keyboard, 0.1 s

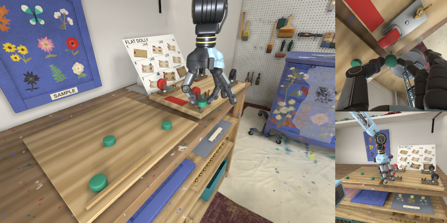R 115 238 515, 1 100 -1, 99 -1 11, 30, tips 0 -29 175, 30 95 176, 0 25 178, -30 101 174. Base. Camera 321, -2 48 88, 100 4 0

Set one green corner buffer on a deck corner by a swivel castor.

> f2 w1 x15
